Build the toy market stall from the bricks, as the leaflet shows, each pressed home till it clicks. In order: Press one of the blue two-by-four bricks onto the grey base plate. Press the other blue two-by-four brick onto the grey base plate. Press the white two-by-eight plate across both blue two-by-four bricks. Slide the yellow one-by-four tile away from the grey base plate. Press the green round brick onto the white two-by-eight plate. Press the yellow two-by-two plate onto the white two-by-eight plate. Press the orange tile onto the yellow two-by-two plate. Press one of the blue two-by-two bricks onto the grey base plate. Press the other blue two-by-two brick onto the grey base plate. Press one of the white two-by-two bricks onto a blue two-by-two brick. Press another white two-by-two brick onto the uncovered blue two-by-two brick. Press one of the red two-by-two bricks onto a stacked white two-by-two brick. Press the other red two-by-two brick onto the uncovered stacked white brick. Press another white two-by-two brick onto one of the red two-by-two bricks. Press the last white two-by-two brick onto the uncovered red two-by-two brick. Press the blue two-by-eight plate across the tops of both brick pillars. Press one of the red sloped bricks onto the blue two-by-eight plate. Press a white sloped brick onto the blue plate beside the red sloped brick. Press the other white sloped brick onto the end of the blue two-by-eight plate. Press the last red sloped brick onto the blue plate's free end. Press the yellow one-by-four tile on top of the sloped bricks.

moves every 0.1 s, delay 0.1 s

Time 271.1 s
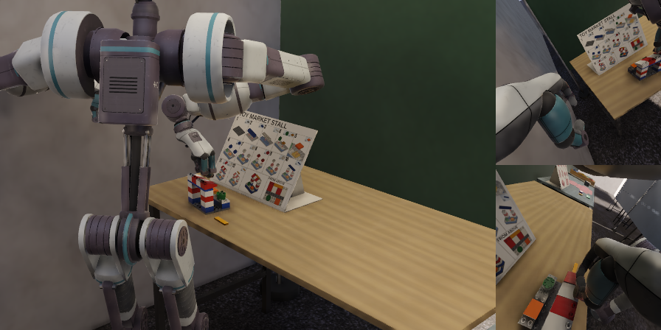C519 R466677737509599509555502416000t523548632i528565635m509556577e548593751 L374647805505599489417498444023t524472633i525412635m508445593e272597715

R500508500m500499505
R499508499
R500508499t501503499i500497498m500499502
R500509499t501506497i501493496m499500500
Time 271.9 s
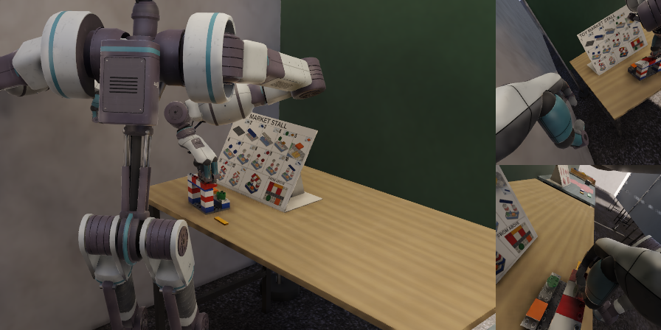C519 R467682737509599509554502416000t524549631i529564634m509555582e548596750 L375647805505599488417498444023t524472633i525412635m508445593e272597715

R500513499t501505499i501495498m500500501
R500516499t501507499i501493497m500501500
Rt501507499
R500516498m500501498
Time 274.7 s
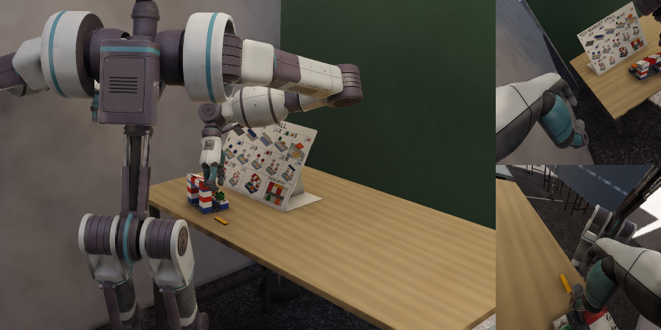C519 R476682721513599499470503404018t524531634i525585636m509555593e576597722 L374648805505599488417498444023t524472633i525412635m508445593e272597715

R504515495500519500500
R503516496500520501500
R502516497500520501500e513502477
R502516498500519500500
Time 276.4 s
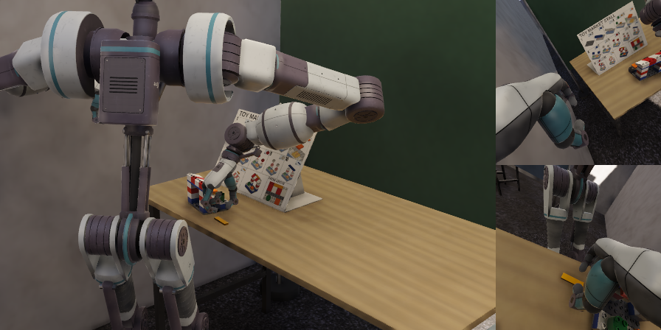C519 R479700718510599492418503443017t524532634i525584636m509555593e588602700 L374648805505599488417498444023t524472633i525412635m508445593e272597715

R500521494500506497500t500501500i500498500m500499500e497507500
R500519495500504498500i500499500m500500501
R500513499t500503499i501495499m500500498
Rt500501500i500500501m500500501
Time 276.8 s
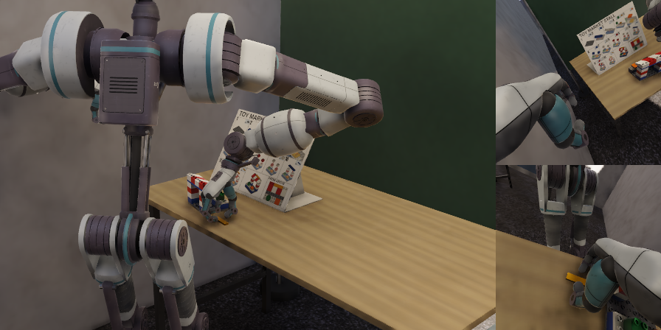C519 R479707715513599491414506449012t524535633i526581635m509554592e587605700 L375648805505599488417498444023t524472633i525412635m508445593e272597715

R500502500t500502500i500498500m499500500
Rt499499501i499503502m500500502
Rt500502500i500498501
Rt500504500i500496501
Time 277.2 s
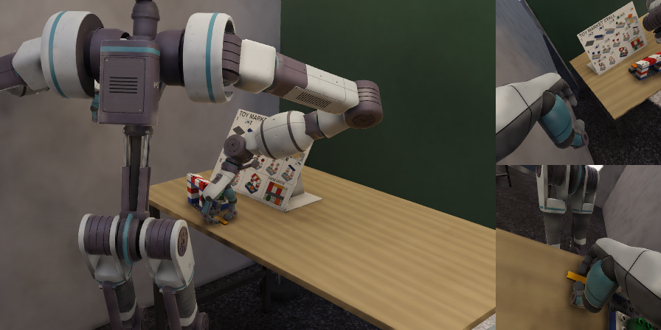C519 R479708715513599491414506449009t524537633i526578634m508554593e586606700 L374648805505599488417498444023t524472633i525412635m508445593e272597715

hold
Rt500504500i501496500
Rt500503500i501496500
Rt500503500i501496501
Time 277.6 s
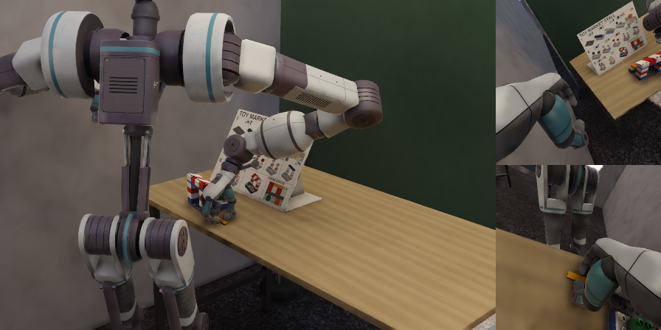C519 R478708715513599491414506449002t524541633i527574635m509554593e586606700 L374648805505599488417498444023t524472633i525412635m508445593e272597715

Rt500500499i499500500
Rt500502499i500498499m500500498
Rm500500496
Rt500503499i500497499
Rm500500497
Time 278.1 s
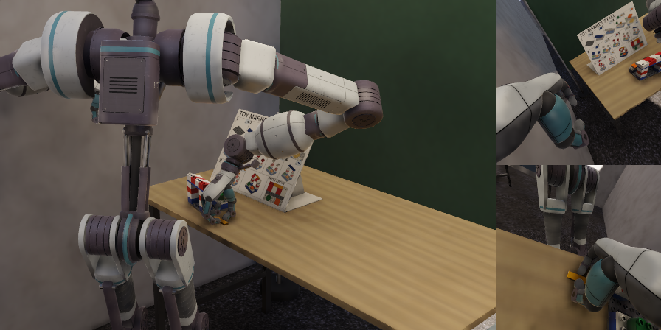C519 R478708715513599491414506449002t524541633i527573635m509554591e586606700 L374648805505599488417498444023t524472633i525412635m508445593e272597715

Rm500500498
hold
R500498500m500500499
R500494500
R500484501
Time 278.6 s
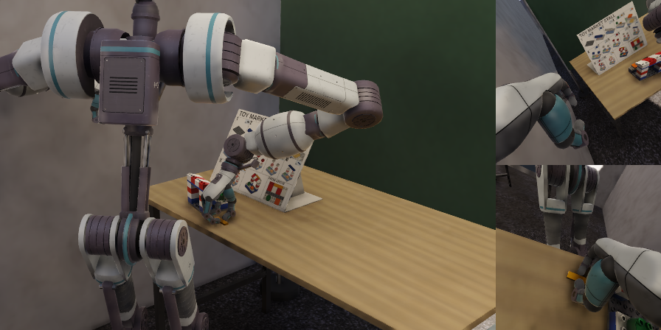C519 R478708715513599491414506449001t524542633i527573635m509554588e586606700 L374648805505599488417498444023t524472633i525412635m508445593e272597715

R500473501t501504499i501496499m500500499
R500462501500501500500t501505498i501495498m500500498
R499454501m500500496e508478497
R495450506499502500500t501506497i501494497m500500496e506478503
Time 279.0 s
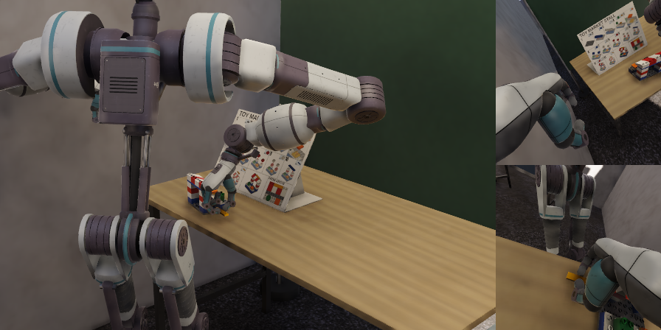C519 R479700715513599491414507449001t524542633i527572635m509554587e589601698 L375648805505599488417498444023t524472633i525412635m508445593e272597715

R490451513t501507497i501493497m500500497e501482511
R483460522499501500500m500501498e493490523
R476471533500501500500t501508497i501492496e484496535
R470484540t501509497e477502542
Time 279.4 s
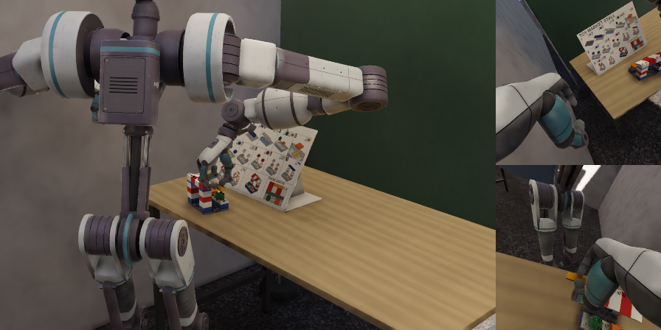C519 R475677720512599491413506451001t524542633i527572635m509555582e589594702 L375648804505599488417498444023t524472633i525412635m508445593e272597715

R468494543499502500500t501510496i502491495m500500499e473506544
R470501540t501509496i502492496m500500498
R475507534t501510495i502491495
R482508524t501511495i501490495m500500498
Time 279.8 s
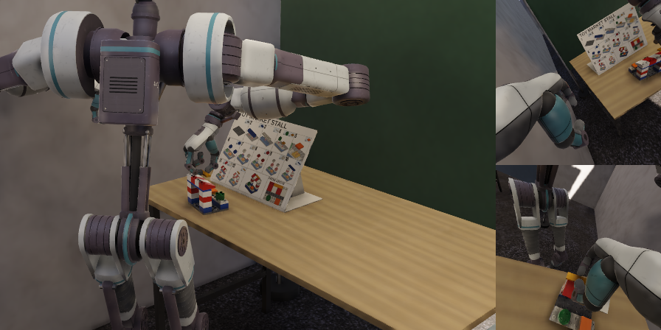C519 R462674737513599489412506453001t524542634i527572635m509555581e579596720 L374648805505599488417497444023t524472633i525412635m508445593e272598715

R491510512
R497508504i502489495
R500504501t501508496i501492496
Rt501505497i501495497m500501499
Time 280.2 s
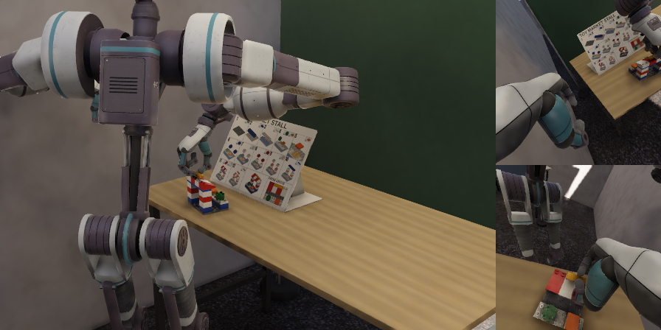C519 R457677744513599489412506453001t524542634i527572636m509555579e573599725 L374648805505599488417498444023t524472633i525412635m508445593e272597715

hold
hold
Rt501506498
hold
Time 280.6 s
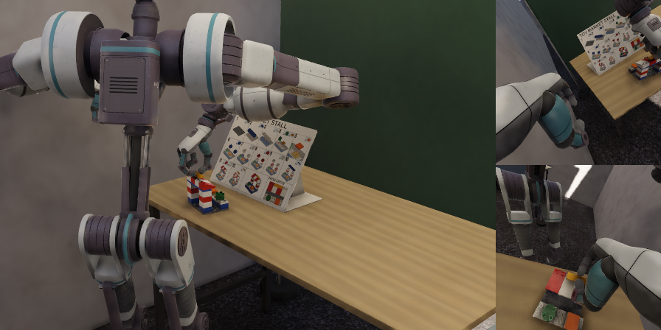C519 R457677744512599490412506453002t524542634i527572635m509556578e574599725 L374648805505599488417498444023t524472633i525412635m508445593e272597715

hold
R498502499499503498500
R497503498497506497500
R498504498
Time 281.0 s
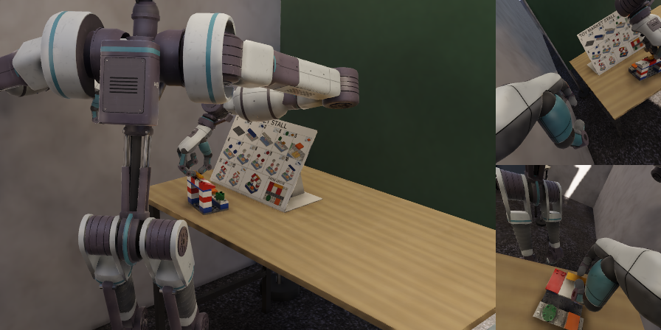C519 R457678744513599489411507454002t524542634i527572635m509556578e573599725 L375648805505599488417498444023t524472633i525412635m508445593e272597715

R500505499499502499500
R500505500
R500504500
R500504500
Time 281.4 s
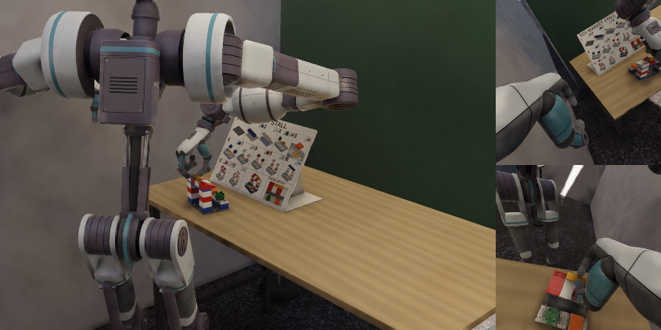C519 R457680743515598486410508458002t524542634i527572635m509556578e573600726 L375648805505599488417498444023t524472633i525412635m508445593e272597715

R500506500t501507497i501494497m500500501
Rt501508497i501493497
Rt501509497i502492497
Rt501510497i502491496
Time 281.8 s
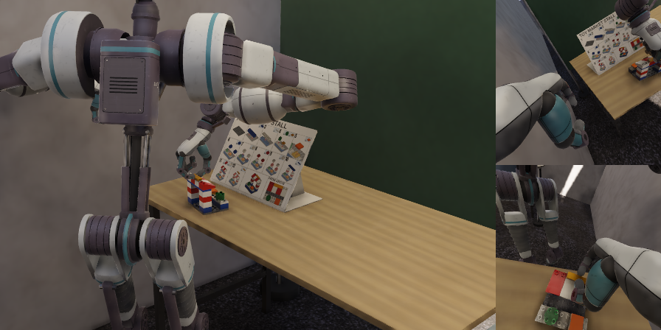C519 R457680743515598486410508458002t524541633i527572635m509556579e572600726 L375648804505599488417498444023t524472633i525412635m508445593e272597715

Rt501511496i502490495
Ri501489494
R500501499
R500499500t501509497i501492496
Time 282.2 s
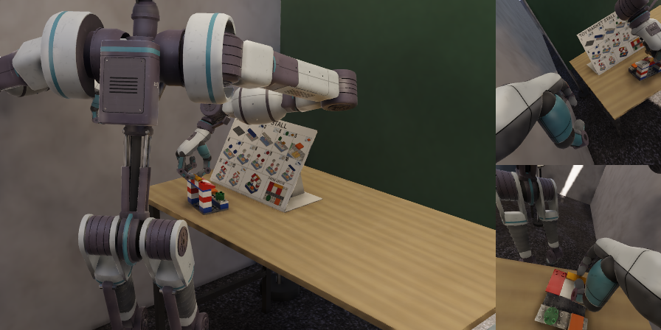C519 R457680743515598486410508458002t524542633i527572635m509556579e572601726 L375648805505599488417498444023t524472633i525412635m508445593e272597715

R500499500t501503499i501497499
Rt501500500i501500500
Rt501499500i501501500
Rt500498500
Rt500498500i500502500
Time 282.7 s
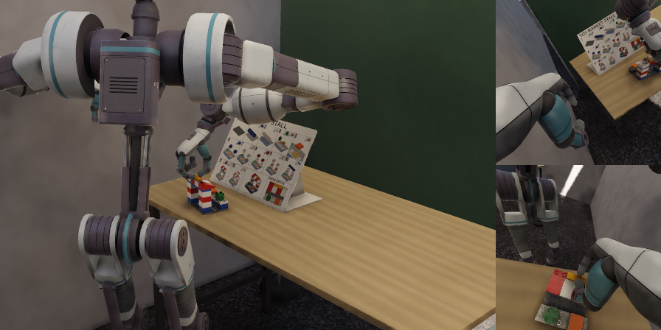C519 R457680743515598486410508458003t525541634i528572636m509556579e572600726 L374648805505599488417498444023t524472633i525412635m508445593e272597715

Rt500497500i499505500m500499506
Rt500499500m500498509
Rm500498509
Rt499500500m500500507
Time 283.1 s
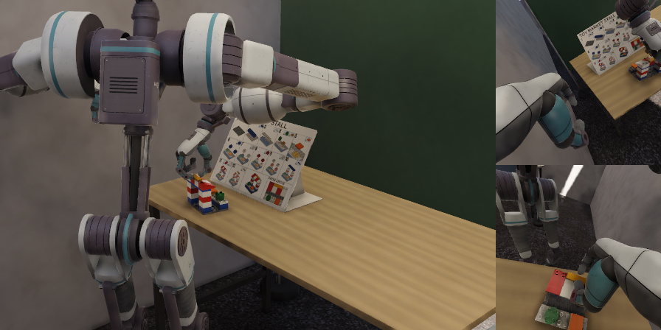C519 R457680743515598486410508458007t525539634i527577636m509554586e573600726 L374648805505599488417498444023t524472633i525412635m508445593e272597715

Rm500500505
hold
R500499500
R500495500m500500501
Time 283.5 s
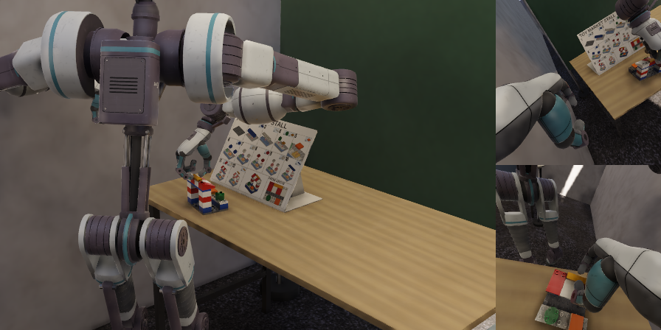C519 R457680743515598486410508458007t524539634i527578636m509554592e573600726 L375648805505599488417498444023t524472633i525412635m508445593e272597715

R500491500t500502500i499498500e501493502
R501493500501500501500t500505500i500494500
R501497501501500503500
R501500501501500504500t500504500i501494500
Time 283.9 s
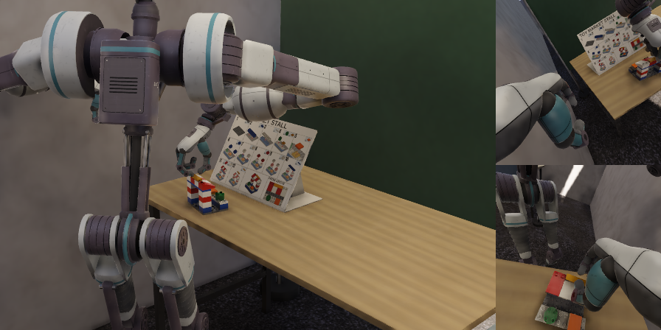C519 R457677743514598487410507458002t524542634i527574636m509554593e573598726 L374648805505599488417498444023t524472633i525412635m508445593e272597715

R501500502501499504500t500503500i501494500
R500501501502499503500t500503500i501494500
R500502500502500503500t500504499
R500504499t500504499
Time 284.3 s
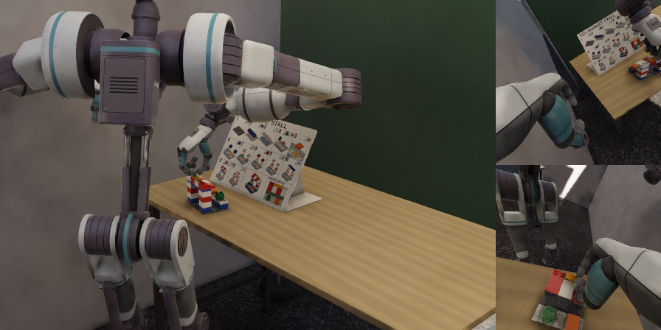C519 R457677744509599489410504457000t524545634i528567636m509554593e575599723 L375648805505599488417498444023t524472633i525412635m508445593e272597715

R501506500t500504500
R500507500t500504500
R500507501t500501499i500497498m500500499
R500509500t501504497i501493496m500500497
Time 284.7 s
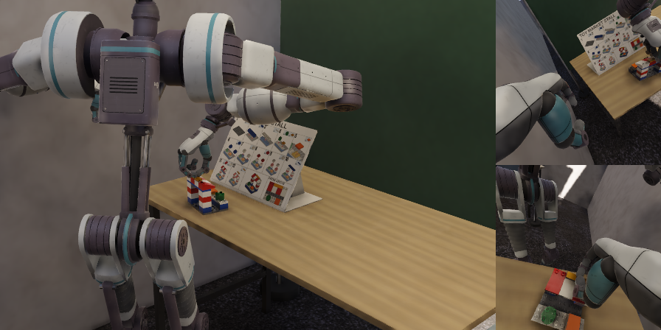C519 R457679744507599490410502457000t524549633i528566636m509554593e576600722 L375647805505599488417498444023t524472633i525412635m508445593e272597715

R500510500t502508496i502490495m500499496
R501509500t502509496m500500496
Rm500500496
Rm500500496
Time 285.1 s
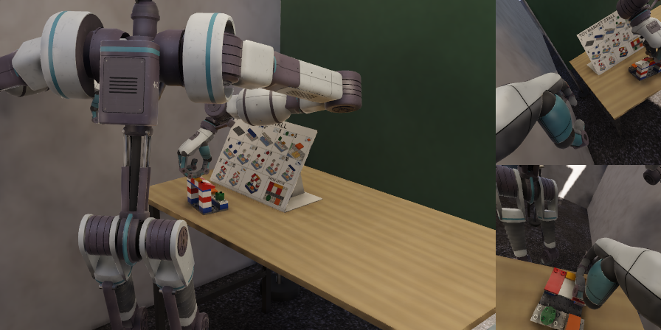C519 R456680744507599490410502458000t525549631i529564633m509554588e575601722 L374648804505599488417498444023t524472633i525412635m508445593e272597715

Rm500500496
R501507500t501511496i501490496m500500496
R501501500t501513494i501488494m500500496
R502495500
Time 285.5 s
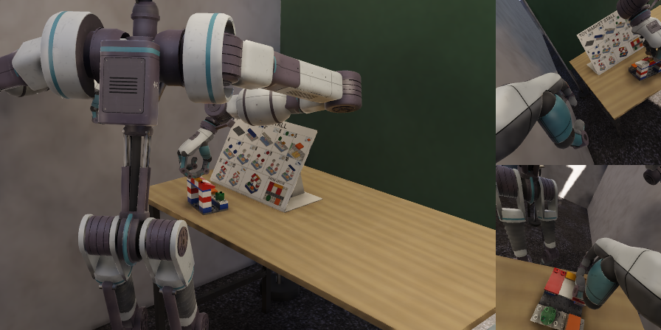C519 R456680744507599490410502457000t524549632i528563633m509554583e575601722 L374648804505599488417498444023t524472633i525412635m508445593e272597715

R502490500t501504500i500498500m500500501
R503485499t497486508i496518508m500500507e505489498
R511480493500504500500t496475510i495527509m500499509e513485487
R523476488500507500500t496472509i496525508m500500505e525481472
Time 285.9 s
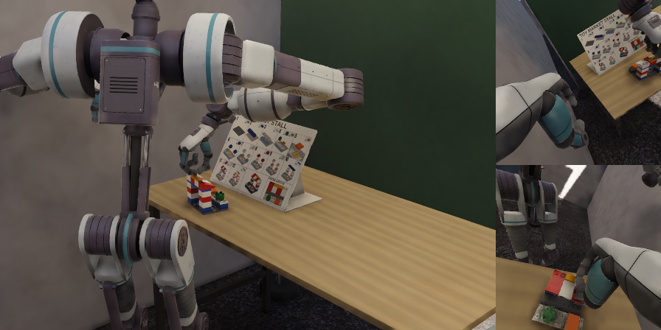C519 R458675744507599490409503458000t523543637i526573639m509554586e576599721 L374648805505599488417498444023t524472633i525412635m508445593e272597715

R536478481500510500500t500481503i497519503m500501505e534479455
R545480477500512500500t502491501e538477442
R549482476499513500500t502496500i499506500e538476432
R549484475499513500500e532475429
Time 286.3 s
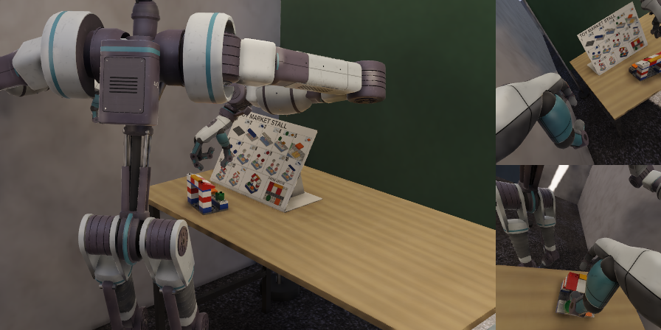C519 R474666735506599490404503473037t522518643i522597644m509554592e589590704 L375648805505599488417498444023t524472633i525412635m508445593e272597715

R549484475499513500500
R549485475499513500500
R549485475499513500500
R548485476500512500500
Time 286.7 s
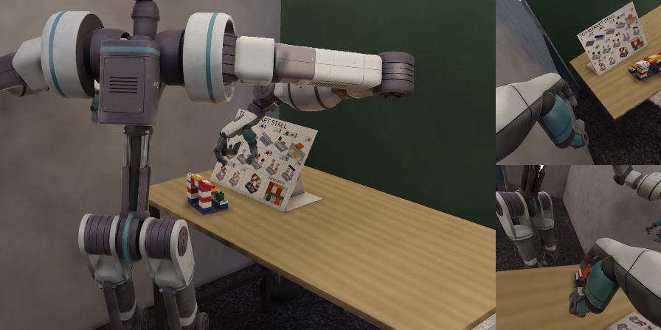C519 R494659725503599488400502492038t522518643i522598645m509554593e601579672 L374648805505599488417498444023t524472633i525412635m508445593e272597715

R543487477500511499500
R536489481499509499500
R525492487499506500500
R516495493
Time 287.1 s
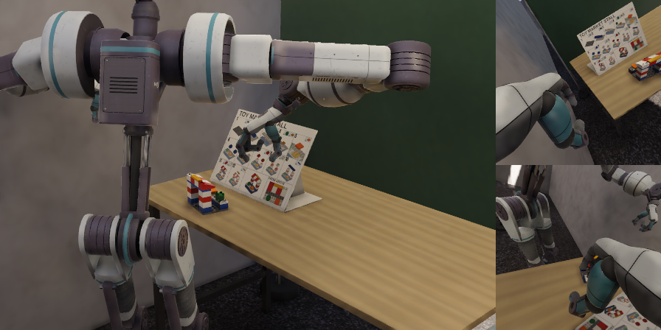C519 R511654716501599488400502507038t522518643i522598645m509554593e603568642 L375647804505599489417498444023t524472633i525412635m508445593e272597715

hold
R502500500
hold
hold
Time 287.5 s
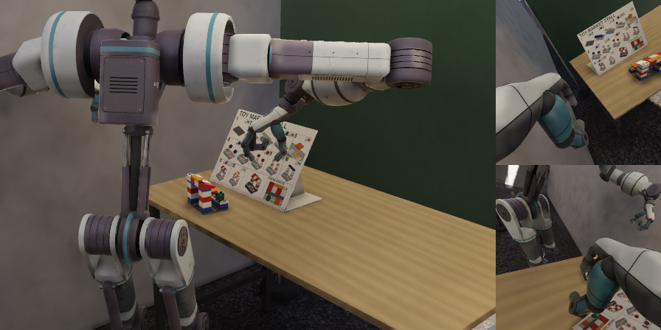C519 R514653715501599488400502508038t522518643i522598645m509554593e602565636 L374648805505599488417498444023t524472633i525412635m508445593e272597715

R500500500
hold
hold
hold
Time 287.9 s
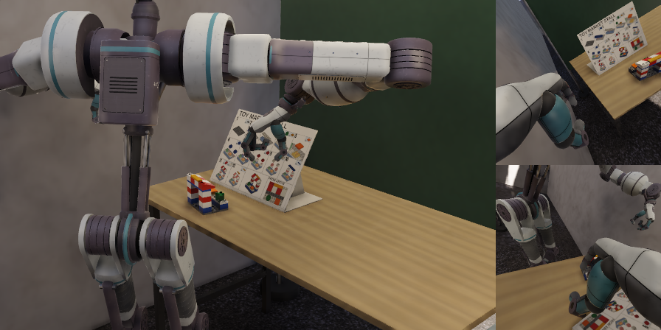C519 R514653714501599488400502508038t522518643i522598645m509554593e602565636 L374648805505599488417498444023t524472633i525412635m508445593e272597715

hold
hold
hold
hold
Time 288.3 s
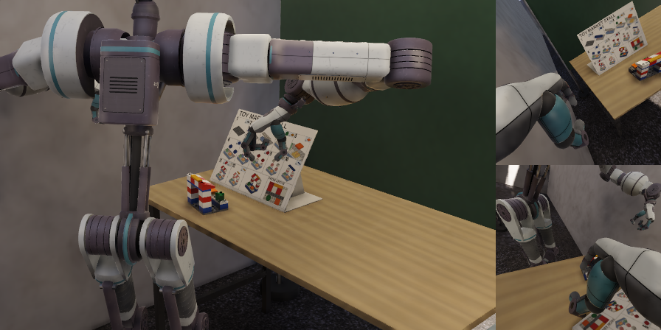C519 R514653715501599488400502508038t522518643i522598645m509554593e602565636 L375648805505599488417498444023t524472633i525412635m508445593e272597715

done
